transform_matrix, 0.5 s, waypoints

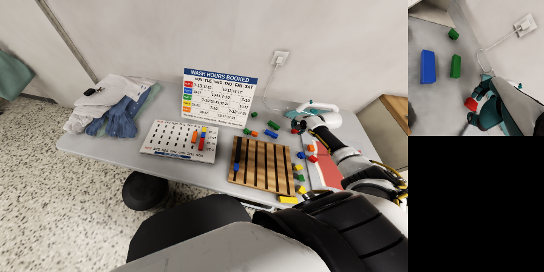R 394 -701 798, -5 -25 -97, 98 -17 0, 34, tips 15 22 124, 24 71 126, 6 71 125, -10 40 66, -21 39 60. Base. Head -17 52. Camera 85 -29 1419, 55 -18 -81, -30 -95 1
matrix: 0.166 0.985 -0.048 0.394 0.953 -0.173 -0.250 -0.701 -0.255 -0.004 -0.967 0.798; gripper: 0.034; thumb: 0.015 0.022 0.124; index: 0.024 0.071 0.126; middle: 0.006 0.071 0.125; ring: -0.010 0.040 0.066; little: -0.021 0.039 0.060
base: 0.000 0.000 0.000
head: -0.302 0.901

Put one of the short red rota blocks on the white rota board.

matrix: 0.165 0.985 -0.045 0.406 0.949 -0.171 -0.264 -0.720 -0.268 0.001 -0.963 0.773; index: 0.024 0.070 0.126
head: -0.300 0.899
